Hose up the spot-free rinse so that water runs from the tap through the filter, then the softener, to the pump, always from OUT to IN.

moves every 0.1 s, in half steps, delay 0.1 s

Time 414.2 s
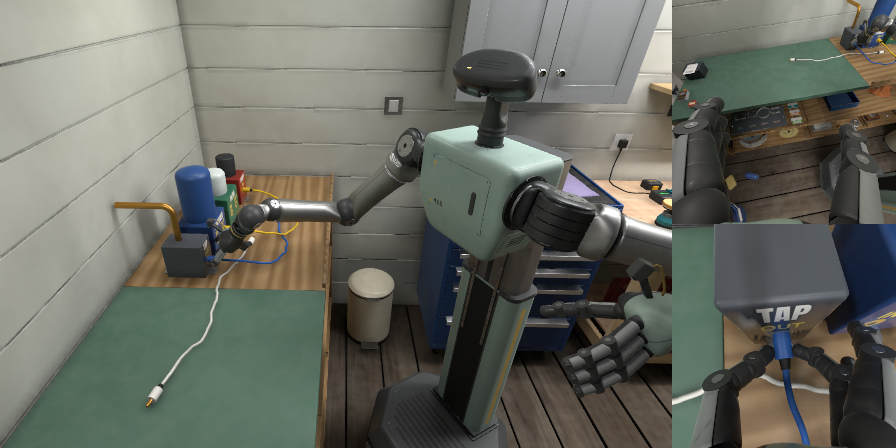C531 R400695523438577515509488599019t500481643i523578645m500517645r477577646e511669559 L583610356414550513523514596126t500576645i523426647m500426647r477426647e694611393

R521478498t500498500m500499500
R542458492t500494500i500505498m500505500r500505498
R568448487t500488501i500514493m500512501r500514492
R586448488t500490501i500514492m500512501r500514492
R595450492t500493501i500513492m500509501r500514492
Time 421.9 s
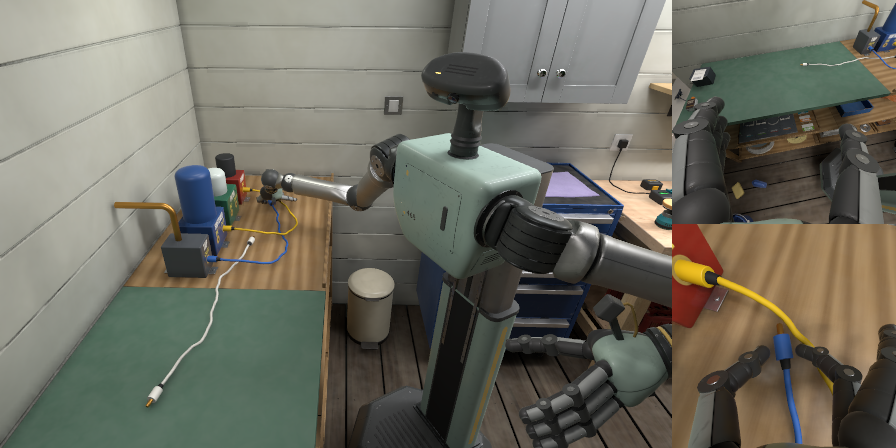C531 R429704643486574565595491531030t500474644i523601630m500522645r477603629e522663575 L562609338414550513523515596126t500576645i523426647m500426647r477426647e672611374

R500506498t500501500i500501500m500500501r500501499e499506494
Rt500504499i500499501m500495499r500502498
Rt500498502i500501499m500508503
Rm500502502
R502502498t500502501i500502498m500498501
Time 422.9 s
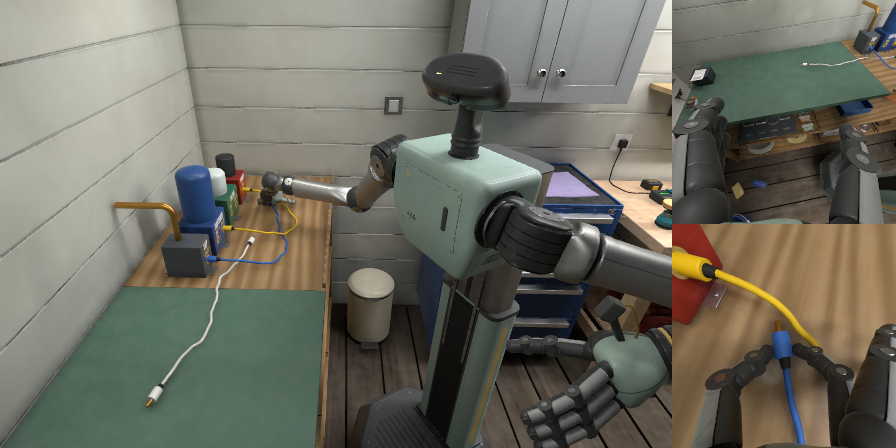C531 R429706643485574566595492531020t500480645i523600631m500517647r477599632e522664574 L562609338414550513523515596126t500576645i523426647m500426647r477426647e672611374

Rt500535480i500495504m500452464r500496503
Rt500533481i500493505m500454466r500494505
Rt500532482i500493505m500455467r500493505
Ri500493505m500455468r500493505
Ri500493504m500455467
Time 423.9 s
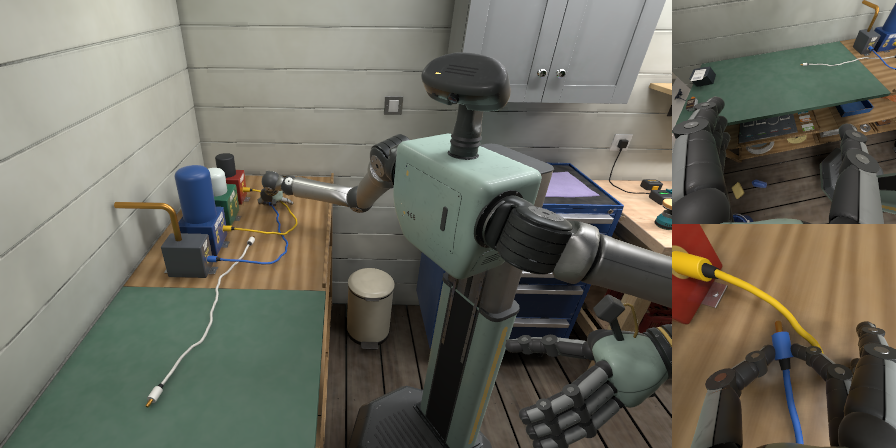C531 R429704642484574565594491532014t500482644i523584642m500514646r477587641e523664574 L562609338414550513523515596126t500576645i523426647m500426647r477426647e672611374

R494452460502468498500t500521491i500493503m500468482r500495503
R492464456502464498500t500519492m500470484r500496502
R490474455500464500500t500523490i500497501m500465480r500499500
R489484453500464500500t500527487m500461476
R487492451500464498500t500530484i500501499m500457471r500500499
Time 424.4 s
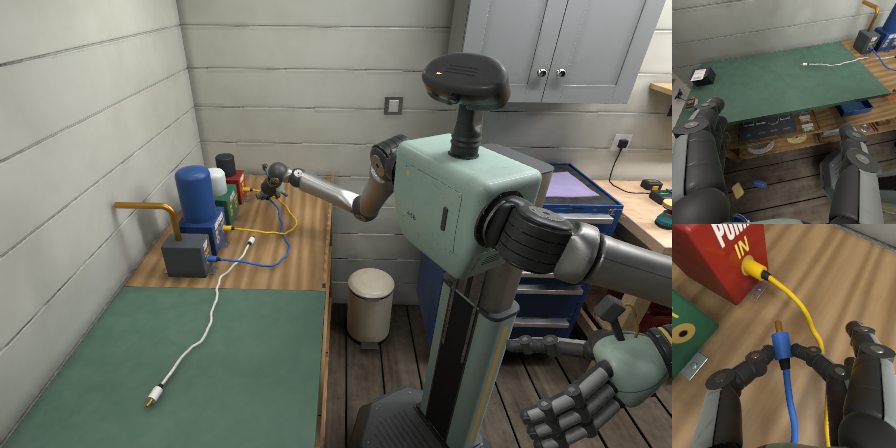C531 R427693633466574558581491558015t500482644i523576646m500514646r477581644e527671567 L562609338414550513523515596126t500576645i523426647m500426647r477426647e672611374

R489498451500462498500t500533481m500454466r500498501e494526456
R489500453500462500500t500534480m500453464r500497501e488524455
R489500453500464500500i500501500r500497501
R489500451500464500500
R487500451500462500500
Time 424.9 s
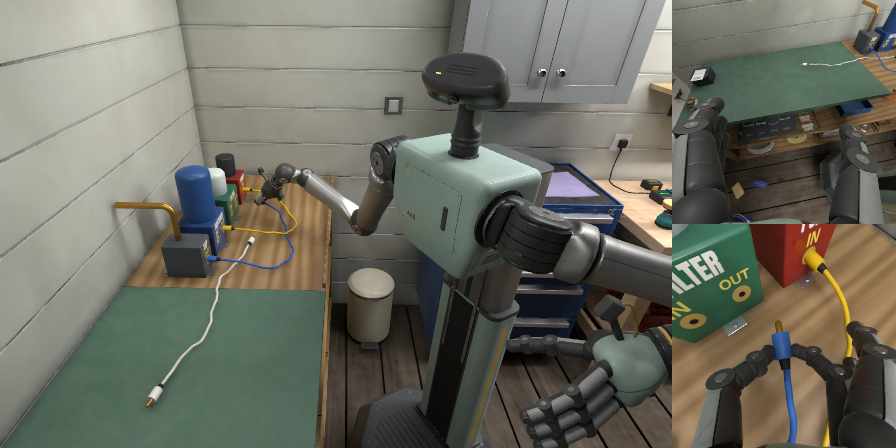C531 R423692620449574543555490583014t500482644i523577645m500514646r477578645e525678555 L562609338414550513523515596126t500576645i523426647m500426647r477426647e672611374

R487502451500462498500
R483506452500462498500
R480508455500466498500e462494486
R474514468500474500500
R470516486498484500500t500531483m500455467
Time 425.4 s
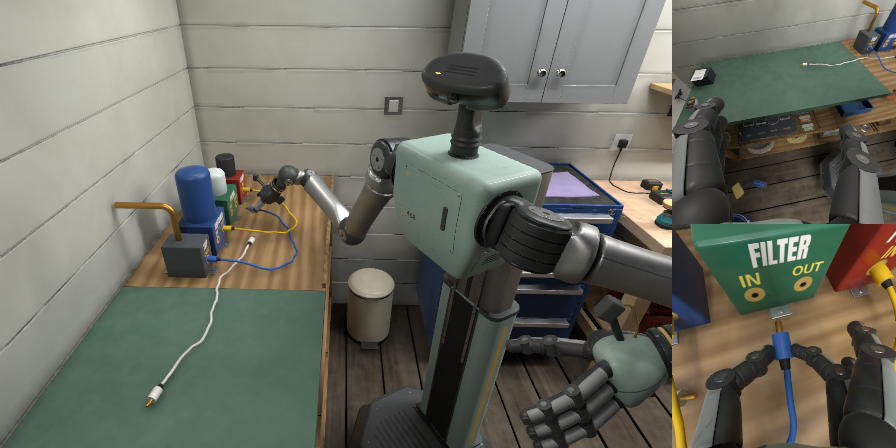C531 R419693607438574525526489596014t500482644i523577645m500514646r477577645e514680545 L562609338414550513523515596126t500576645i523426647m500426647r477426647e672611374

R481510494t500526487i500497501m500461475r500497501
R494502497500498500500t500521491i500495502m500468482r500494502
Rt500516494i500496501m500475488r500496502
Ri500499500r500500501
Ri500502499r500503499
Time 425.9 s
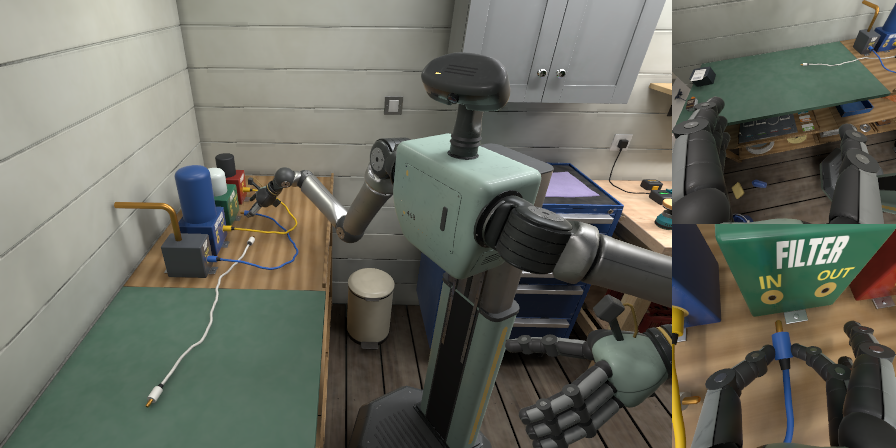C531 R415696604435574518516490598015t500482644i523574647m500514646r477573646e513679547 L562609338414550513523515596126t500576645i523426647m500426647r477426647e672611374

hold
R500498500i500503499r500502499
hold
hold
hold
R484494499499496494500
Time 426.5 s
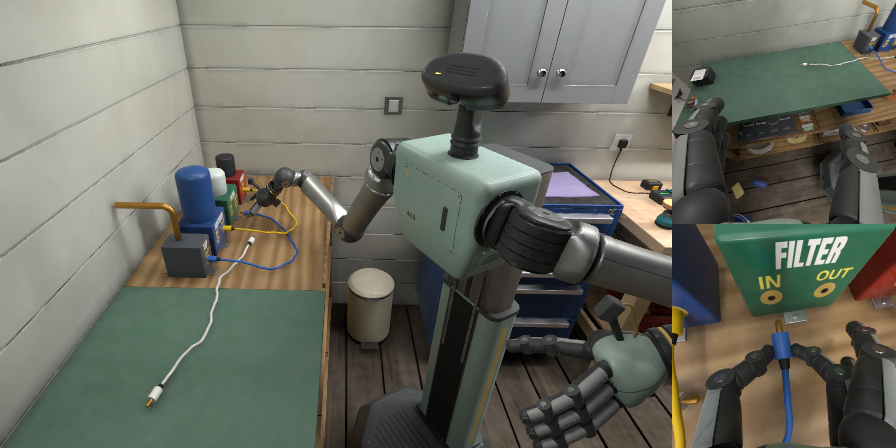C531 R415696604435574518516490598015t500481644i523576646m500514646r477577645e513679547 L562609338414550513523515596126t500576645i523426647m500426647r477426647e672611374

R470492498500492488500
R465496499t500519492i500501500m500473486r500501500
R467498500501498496500t500517493m500475488
R474496499
R480496498
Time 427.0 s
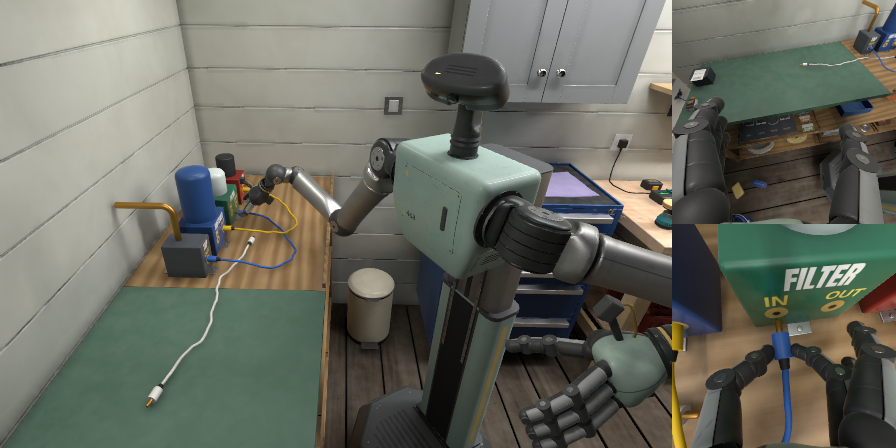C531 R408696604439578516511489599015t500481644i523577645m500514646r477578645e507674551 L562609338414550513523515596126t500576645i523426647m500426647r477426647e672611374

R482498500
R478498500
R476498499t500519492m500473486
R473500501t500522490m500468482
R471498500t500525488m500463478
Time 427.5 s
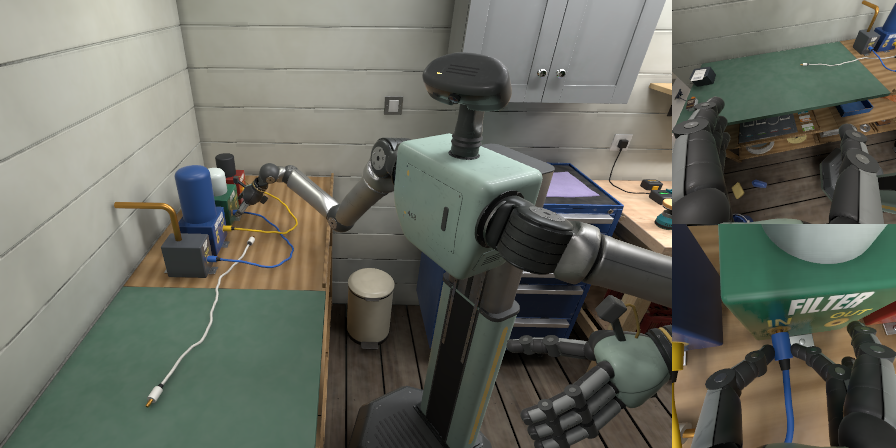C531 R403695604440578516511489599015t500481644i523577645m500514646r477578645e505672554 L562609338414550513523515596126t500576645i523426647m500426647r477426647e672611374

R467496500t500528485m500459473
R467498502t500531483m500456468
Rt500533481m500453464
hold
hold
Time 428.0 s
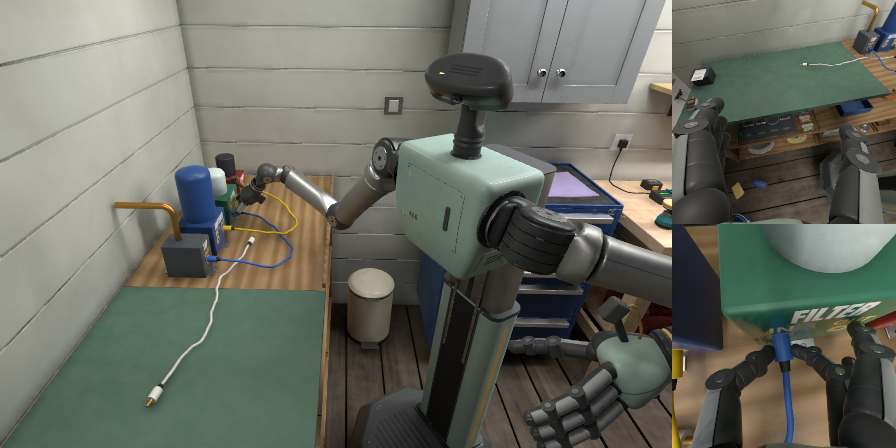C531 R401696604441579516511488599014t500482644i523577645m500514646r477578645e504671555 L563609337414550513523515596126t500576645i523426647m500426647r477426647e672611373

R490496500500500502500t500518492m500472486
R502496500500500500500t500499500m500499500
R502498498m500499500
Rt500499500m500500499
Rm500500499
Rt500499500
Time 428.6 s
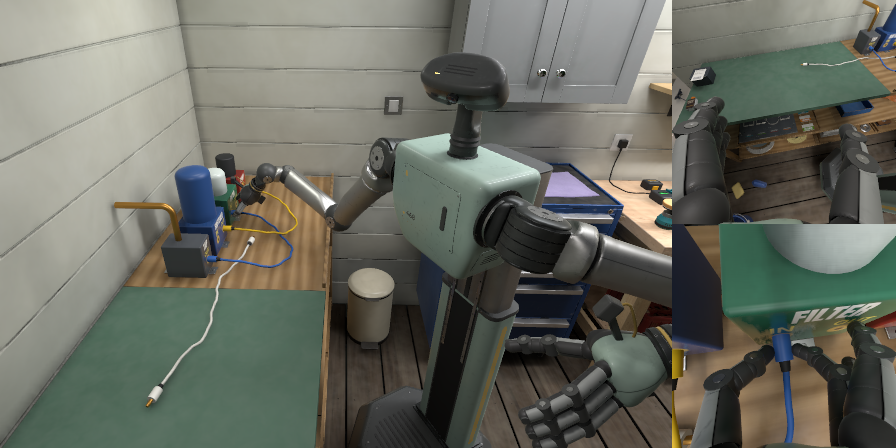C531 R401695604441579516511488599018t500480644i523577645m500516646r477578645e503671554 L562609338414550513523515596126t500576645i523426647m500426647r477426647e672611374

R500498498t500498500m500501500
Rt500497500
R502498498m500501500
Rt500499500i500502499r500502499
R502498498i500513493m500503500r500513493
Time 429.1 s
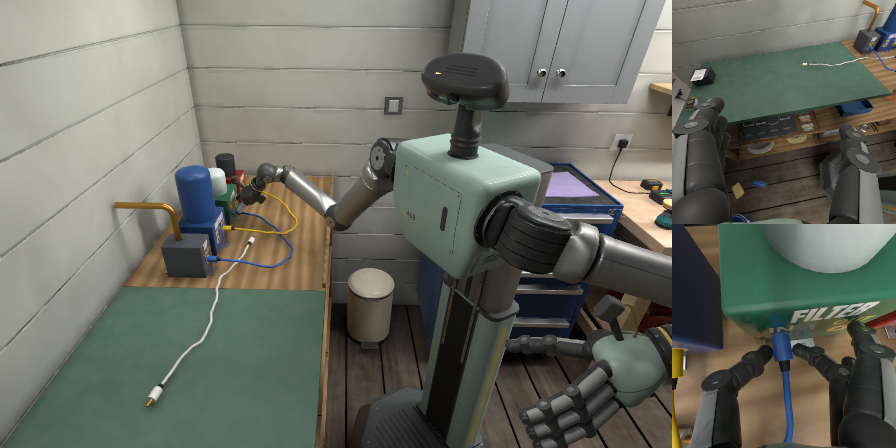C531 R401695604441579516511488599022t500478644i523577645m500517646r477578645e504671554 L562609338414550513523515596126t500576645i523426647m500426647r477426647e672611374

R502498498t500500501i500514492m500503501r500517490
Ri500514492m500503501r500517489
Ri500513491r500511492
Ri500512491r500509493e498504491
Rm500501500r500506495e486510469
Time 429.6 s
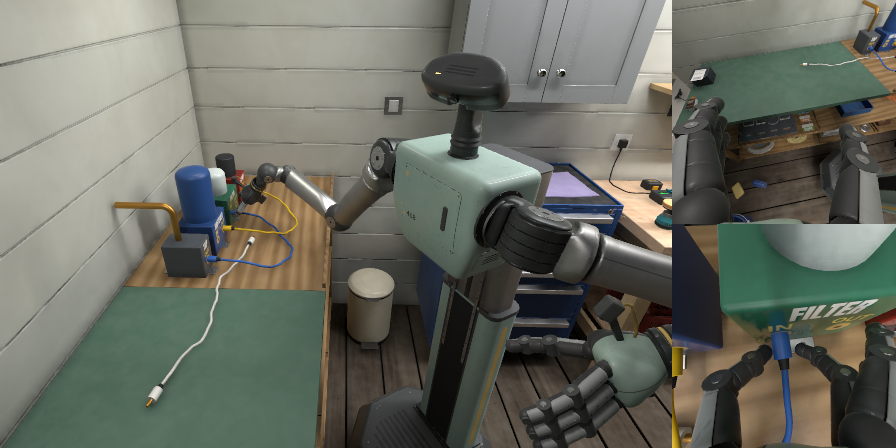C531 R401695604441579516511488599026t500477645i523594636m500521647r477596635e504671554 L562609338414550513523515596126t500576645i523426647m500426647r477426647e672611374

Rr500504496e477512451
R500498498i500502498r500502498e478510447
Re479508451
R502500498i500501499e482506456
Re486504458
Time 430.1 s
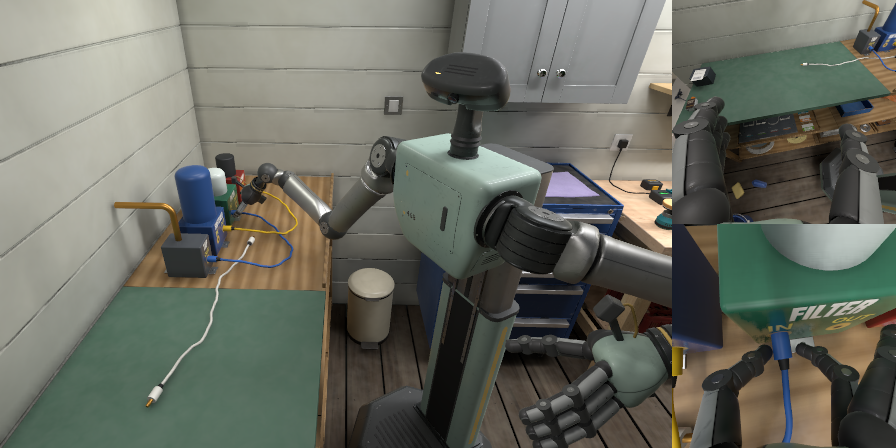C531 R401695604440579515511489599027t500477645i523602630m500521647r477602629e498673542 L562609338414550513523515596126t500576645i523426647m500426647r477426647e672611374

R502498498e487502465
Re488502469
Re487500471
R509486494t500496500m500503500e491500472
R524470480t500493500m500507500e498504471
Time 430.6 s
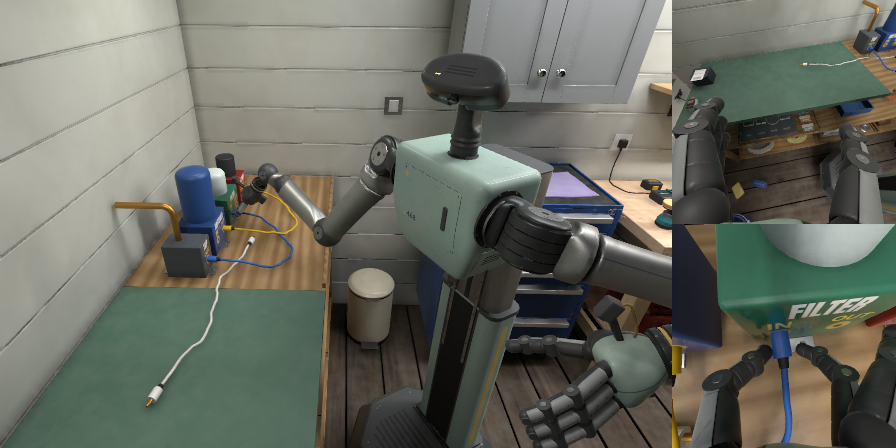C531 R401695604440579515511489599027t500477645i523603629m500521647r477602629e493673532 L562609338414550513523515596126t500576645i523426647m500426647r477426647e672611374

R533460458502498500500t500491500m500508500e502508458
R533464427500494498500
R526474407500492498500t500496500
R520482398500492500500
R516488395500492500500
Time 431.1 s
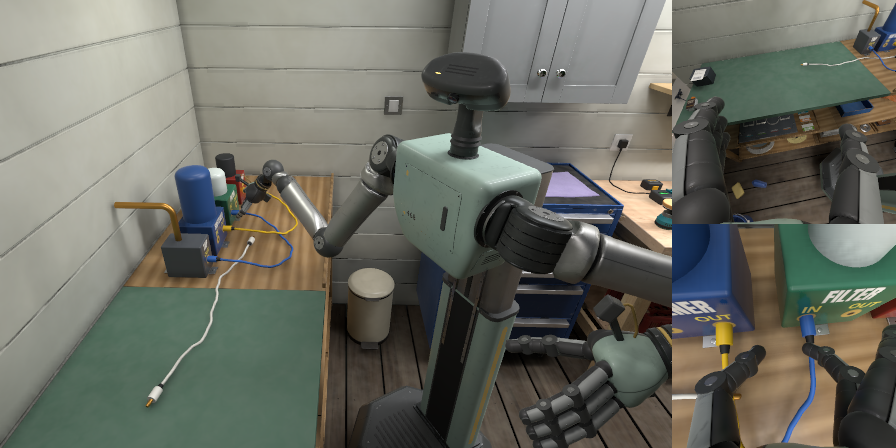C531 R409687590440579514507488599043t500469645i523603629m500529647r477602629e495676519 L562609338414550513523515596126t500576645i523426647m500426647r477426647e672611374

R515490395500492500500
R514490399498492500500
R515490395498492500500
R510490396500490500500
R506494395498486500500
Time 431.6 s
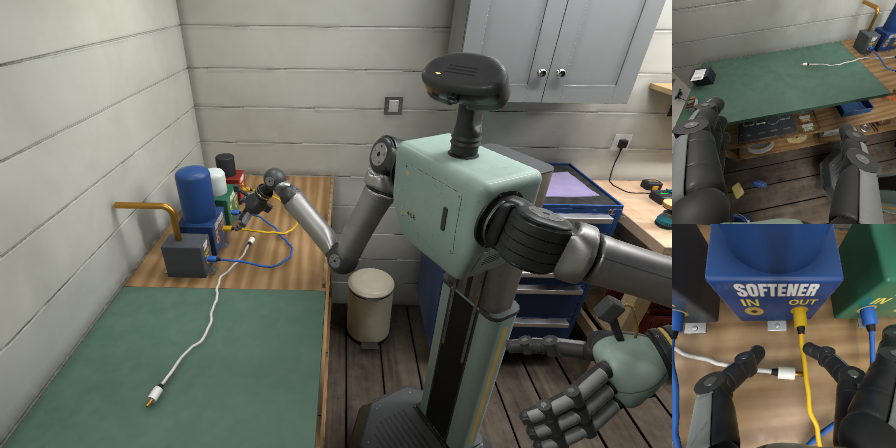C531 R413684561439579509500488599044t500468645i523603629m500530647r477602629e507682505 L562609338414550513523515596126t500576645i523426647m500426647r477426647e672611374

R502496396498484502500
R498500398498482502500e524502462
R494500397498480500500e521500467
R492500395498478500500e521500476
R494502395500478500500e523500478
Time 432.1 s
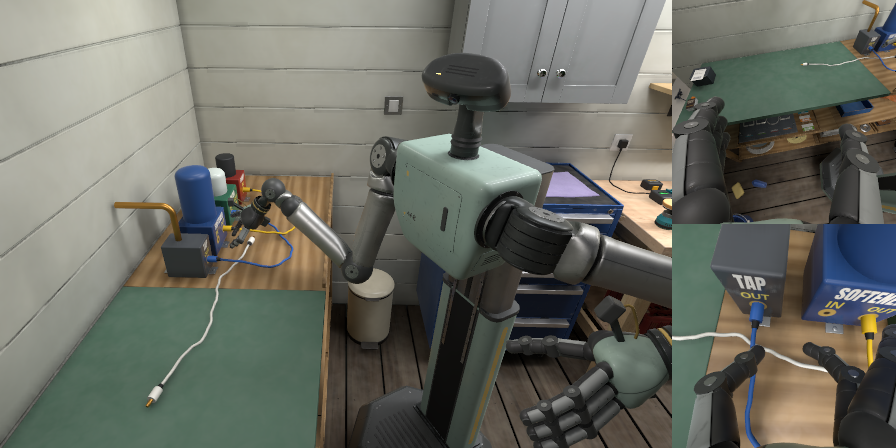C531 R414683533438578499485489598044t500468645i523603629m500530647r477602629e517684497 L562610337414550513523515596126t500576645i523426647m500426647r477426647e672611374

R496502397500478502500e518500479
R494500397498478502500
R494500397498480500500
R494500395498480500500
R493502401498478502500
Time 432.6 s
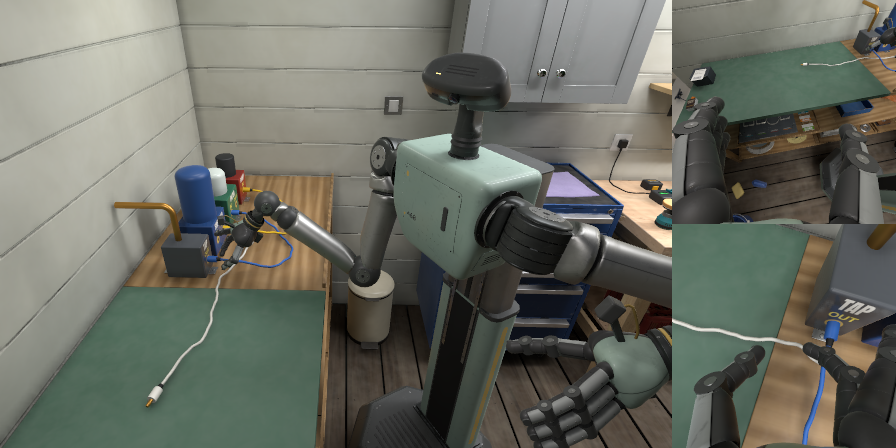C531 R413683503439578486466490593044t500468645i523603629m500530647r477602629e522684495 L562610337414550513523515596126t500576645i523426647m500426647r477426647e672611374

R494502397498478502500
R494500397498480502500
R494500395498480500500
R493500399498480500500
R493502399498478502500
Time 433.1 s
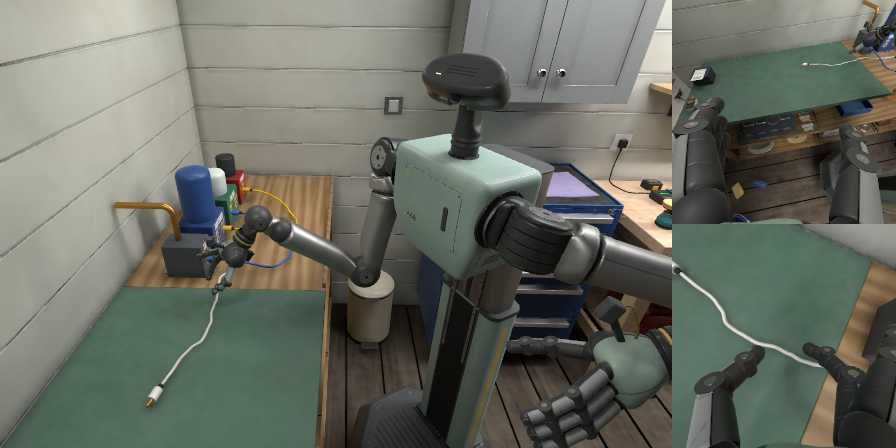C531 R412683474442577474448490585044t500468645i523603629m500530647r477602629e521684494 L562610337414550513523515596126t500576645i523426647m500426647r477426647e672611374

R491502398498476502500
R487504400498474500500
R479506400498472502500e462476464
R475508399498472502500
R474510403498470502500
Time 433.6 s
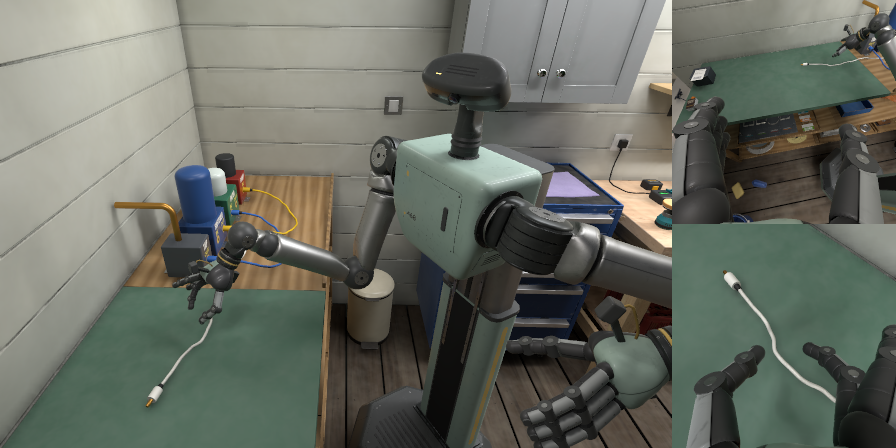C531 R409684445450577460430491571044t500468645i523603629m500530647r477602629e514680487 L562610337414550513523515596126t500576645i523426647m500426647r477426647e672611374

R475510401498468502500
R474510403498468502500
R472510403498468502500
R472512403498468502500
R477516420498472500500
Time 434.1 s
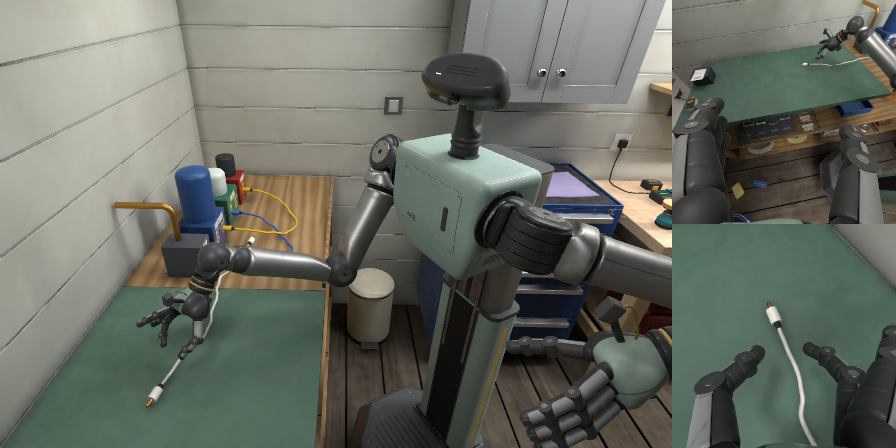C531 R402687417463575446412491547044t500468645i523603629m500530647r477602629e501670478 L562610337414550513523515596126t500576645i523426647m500426647r477426647e672611374

R485520452498478500500
R492516480498484502500
R497506495
R502500500
hold
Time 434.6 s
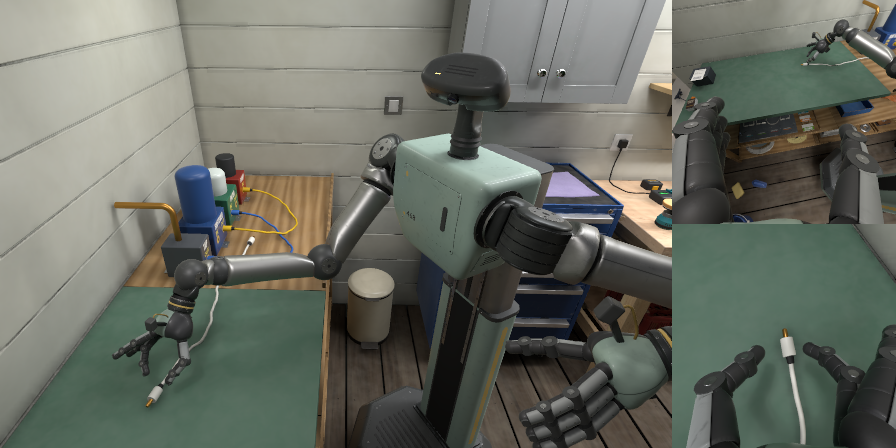C531 R399691404474575439405491530044t500468645i523603629m500530647r477602629e492662475 L562610337414550513523515596126t500576645i523426647m500426647r477426647e672611374

hold
hold
R500500502
R497502504
hold
hold
